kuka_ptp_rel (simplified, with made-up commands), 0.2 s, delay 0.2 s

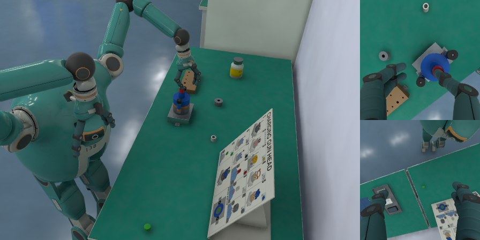R joints -6 147 55 101 -34 95 140, 322 -187 395, 0 0 -100, 0 100 0, 126, tips 0 -75 146, 12 74 147, -12 74 147. L joints 58 137 -62 124 119 -55 63, 296 496 175, 21 -1 -98, -51 -85 -10, 55, tips 0 37 145, 12 -36 146, -12 -36 147. Torso joints 466. Base. Camera 867 -711 1067, -35 69 -64, 88 47 3

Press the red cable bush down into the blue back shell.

L: PTP_REL {A1 0.01, A2 -0.01, A3 -0.06, A4 -0.13, A5 0.05, A6 -0.03, A7 -0.15}
L: GRIP(55.7)
